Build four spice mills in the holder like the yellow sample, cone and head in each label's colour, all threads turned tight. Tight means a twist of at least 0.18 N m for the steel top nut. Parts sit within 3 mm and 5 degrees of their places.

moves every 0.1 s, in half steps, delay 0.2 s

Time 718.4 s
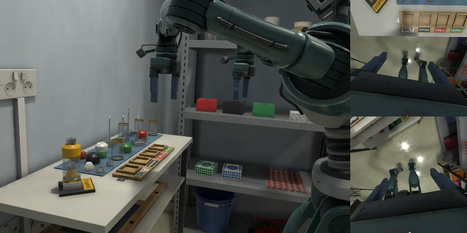C510 R564527518499600500548500588110e609483578 L494527471500600500548500588110e508471397

hold
B504499502
B513497506
B525495512
B537493517
B547491522
B554490525
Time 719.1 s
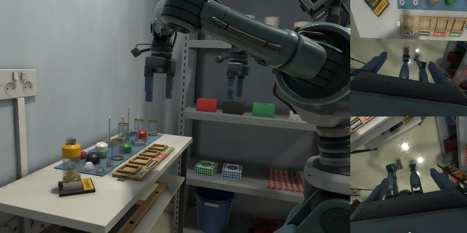C510 R556527522499600500546500589110e603483581 L488527473500600500546500589110e504471399

B559489528
B561489529
B560489528
B556489526
B549490524
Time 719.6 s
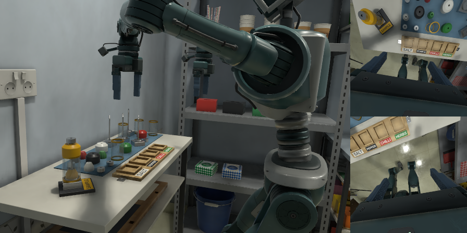C510 R524527535499600500537500593110e566483598 L461527479500600500536500593110e486471406

B540492520
B530494514
B519497509
hold
hold
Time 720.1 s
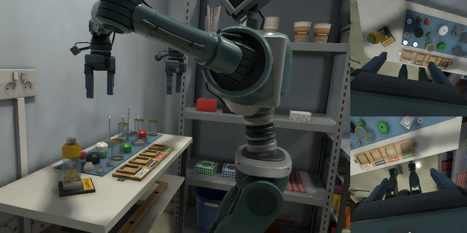C510 R499527542499600500529500596110e533483609 L440528482501600500529500596110e470471411

hold
hold
hold
hold
hold
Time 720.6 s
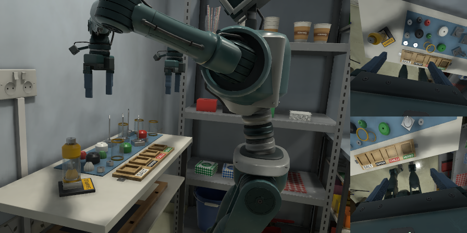C510 R499527542499600500529500596110e531483609 L440527481501600500529500596110e469471411

R488496516500502500460 L496494479500496500500
R471496533500504500460 L489492453500490500500
R452504551500506500460 L483500425500484500500
R439514564500508500500 L479512407500476500500
R435520573500510500500 L475522399500470500500
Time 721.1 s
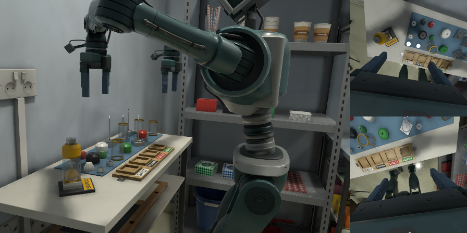C510 R494527547499600500531500595110e532484610 L438526474500600500524500597110e470471407

R435524576502510501460 L476528397500466500500e534518435
R435526573502512501460 L476530397500464500500
R435528573500514500460 L477530400500466500500
R433528572500514500460 L477536403498470499500
R434530570502514501460 L479538410497474500500
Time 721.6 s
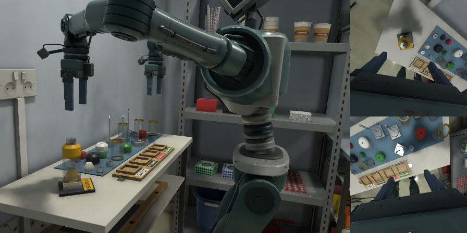C510 R476532567500600500541500591074e536489613 L432533446500600501494499600110e478477389

R434530570502514501467e479506488 L483534431499482502500
R436532572502512501500e476504486 L489528456500490500500
R435532573502512501500 L495516481
R435534573502512501500 L498506496
R436536569502510501500
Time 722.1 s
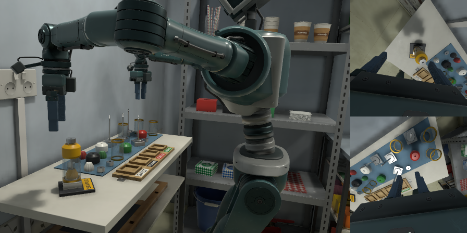C510 R458541587500600500552500585029e531492611 L427542428501600500476500597110e485484380

R440536563500508500500
R454532545500506503500
R471526528
R484514513502502501500
hold
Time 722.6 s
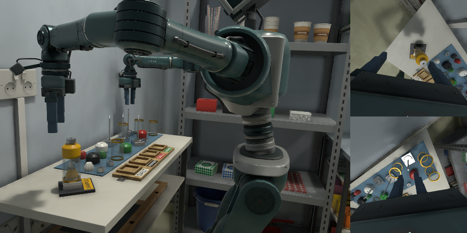C510 R444550603500600500559500581028e520496603 L427542428500600500476500597110e485484379

hold
hold
R500510500
R500522500
R501534498
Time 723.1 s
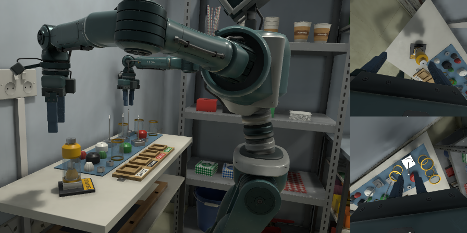C510 R443551604500600500559500581028e518496601 L427542428500600500476500597110e485484379

R500542497
R500540500
R500536500
R500524500
R500514500
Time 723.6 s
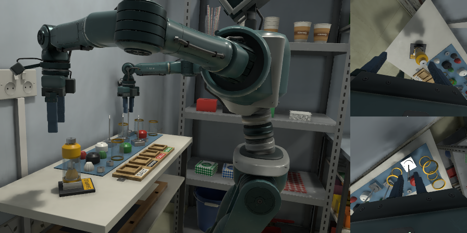C510 R443561604500600500559500581028e518501600 L427542428500600500476500597110e485484379

R500506500
hold
R500500500500500500472
hold
hold
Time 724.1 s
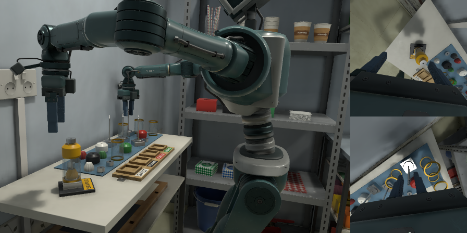C510 R443564604500600500559500581028e518502600 L427542428500600500476500597110e485484379

hold
hold
hold
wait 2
R500476500
R500450500
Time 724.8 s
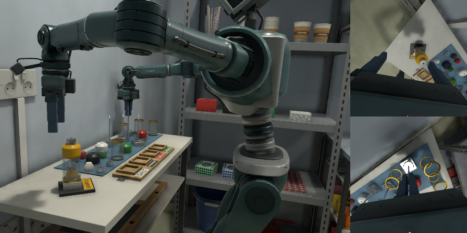C510 R443564604500600500559500581005e518502600 L427542428500600500476500597110e485484379

R498422499
R498404499
R500400500
R503410500
R516440492
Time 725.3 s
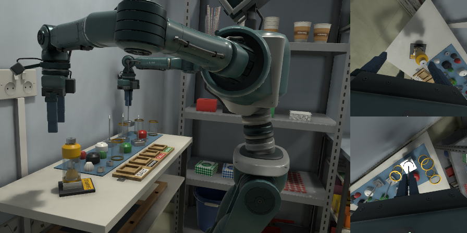C510 R443548604500600500559500581005e518495601 L427542428500600500476500597110e485484379

R534468483
R559492467500498500500
R578506452
R584518442
R579522432498498499500e554508532
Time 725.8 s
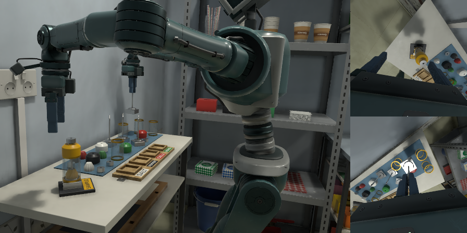C510 R450534600499600501559500581005e525490606 L427542428500600500476500597110e485484379

R571526426e541506522
R568528421e527508514
R560528417498498499500
R554530412
R545532411
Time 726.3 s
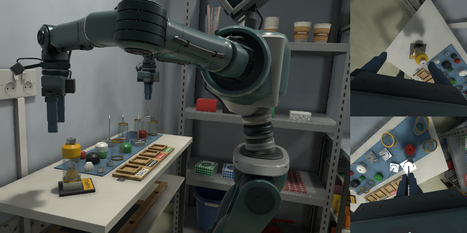C510 R471541581499600501558500582005e539492615 L427542428500600500476500597110e485484379

R537534407498498499500
R529534405
R522534411
R513530431
R506524457500498500500
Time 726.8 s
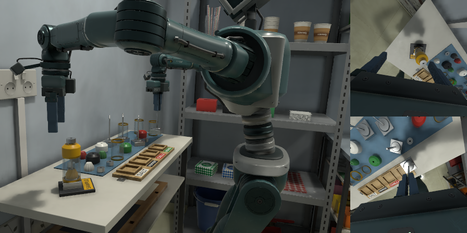C510 R483550557500600500556500583005e534496612 L427542428500600500476500597110e485484379

R502514478
hold
hold
hold
hold
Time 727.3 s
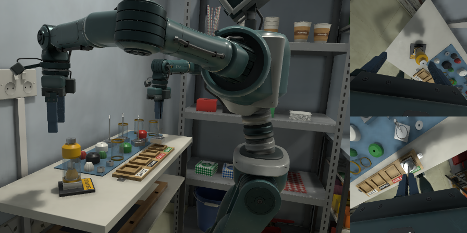C510 R485555546500600500556500583005e527499608 L427542428500600500476500597110e485484379

R500506500
R503514500e500498500
R503516500
R502514501500502500500
R500514500
R500514500
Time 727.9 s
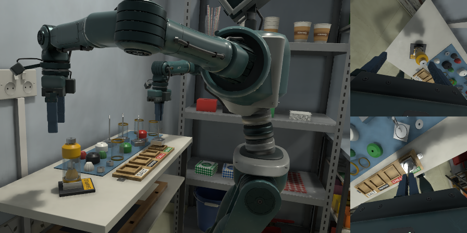C510 R485558546500600500556500583005e527499608 L427542428500600500476500597110e485484379

R500512500
R500510500
R500508500
R500508500
hold
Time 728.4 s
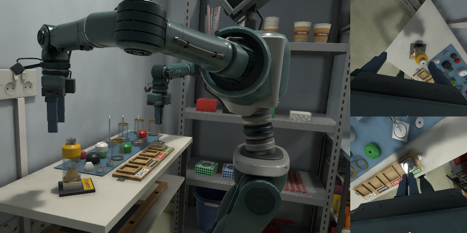C510 R485562546500600500556500583005e528501608 L427542428500600500476500597110e485484379

hold
hold
hold
R500502500500500500519
hold
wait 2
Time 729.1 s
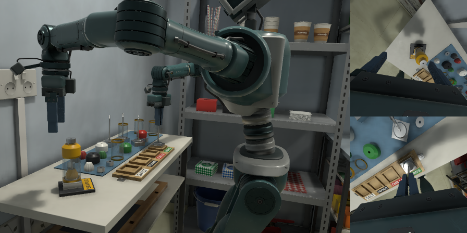C510 R485563546500600500556500583009e528501608 L427542428500600500476500597110e485484379

hold
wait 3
R489482507
R474464517
R451456533500502500500
R433456546500504500504
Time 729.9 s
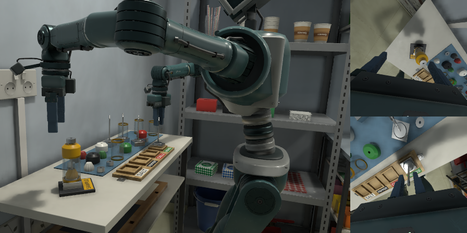C510 R484561546500600500556500583024e527501608 L427542428500600500476500597110e485484379

R422462553
R424474552500502500500
R441490540
R462504526
R480506512502502501500
